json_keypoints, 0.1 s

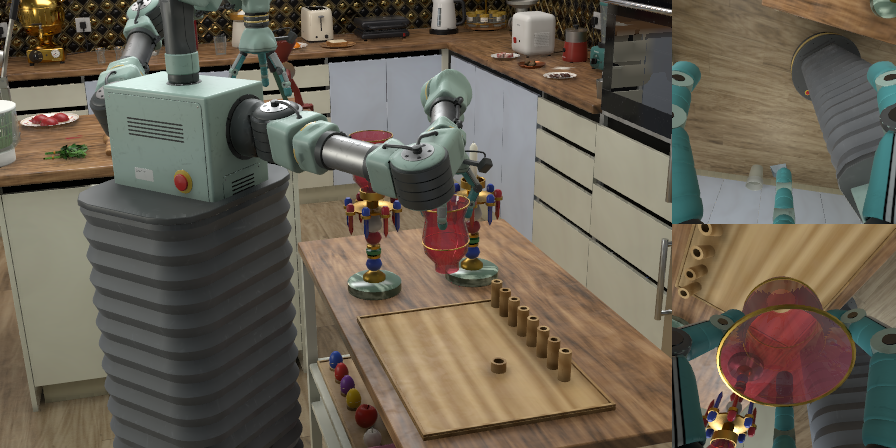R 208 -486 294, 0 0 -100, -78 63 0, 74, tips 0 -44 146, 38 23 147, -40 24 147. L 432 135 448, 0 0 -100, 0 -100 0, 142, tips 0 82 147, 71 -41 147, -71 -41 147. Base. Camera -1265 -1237 883, 77 53 -34, 55 -83 -4
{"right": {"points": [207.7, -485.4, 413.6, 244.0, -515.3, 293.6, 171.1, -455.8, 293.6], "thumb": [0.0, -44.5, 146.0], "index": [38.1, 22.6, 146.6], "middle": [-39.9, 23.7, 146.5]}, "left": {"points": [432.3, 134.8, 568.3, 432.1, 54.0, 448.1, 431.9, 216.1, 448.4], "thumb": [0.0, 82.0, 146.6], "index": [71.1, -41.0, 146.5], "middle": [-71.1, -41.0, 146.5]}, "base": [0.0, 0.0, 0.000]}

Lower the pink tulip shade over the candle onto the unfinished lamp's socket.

{"right": {"points": [260.6, -457.9, 450.0, 291.3, -482.5, 329.9, 230.0, -432.6, 330.1], "thumb": [0.0, -39.1, 145.0], "index": [24.6, 16.7, 144.5], "middle": [-25.8, 17.5, 144.5]}, "left": {"points": [432.4, 135.3, 568.4, 432.3, 54.2, 448.4, 432.1, 216.3, 448.5]}, "base": [-0.2, 0.0, 0.000]}
